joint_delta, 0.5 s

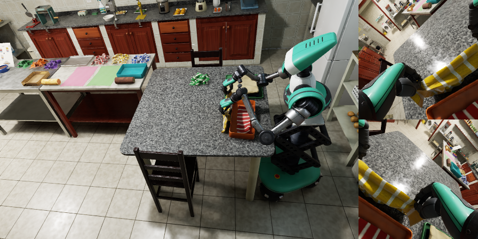R joints 52 21 -31 114 24 -107 36, 529 -101 975, -1 0 -100, 100 5 -1, 0, tips 17 46 121, 22 59 125, 3 58 125, -13 53 122, -28 55 109. L joints 53 26 -33 115 28 -104 38, 532 114 974, 1 0 -100, -100 5 -1, 0, tips 15 -54 119, 22 -60 126, 3 -57 125, -13 -52 121, -27 -53 109. Torso joints 224. Base. Camera 447 1394 2109, 24 -70 -68, -97 -21 -13

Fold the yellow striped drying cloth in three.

R519483488394486576470500t503527484i498480491m501490495r500500500l500500500 L520477485393483572466500t505478486i497524489m502510495r500500500l500500500 B500500500
